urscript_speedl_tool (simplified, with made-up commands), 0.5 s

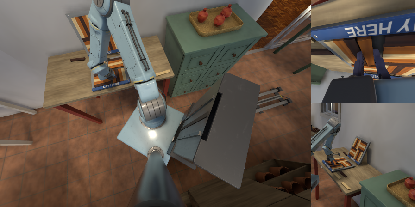R -304 648 468, 11 95 30, -94 20 -26, 22. Camera 685, 0 93 37, 100 0 0

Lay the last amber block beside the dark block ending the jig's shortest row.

speedl(in_tool([0.004, -0.005, -0.001, -0.01, -0.01, 0.00]), a=5)
rq_move(125)
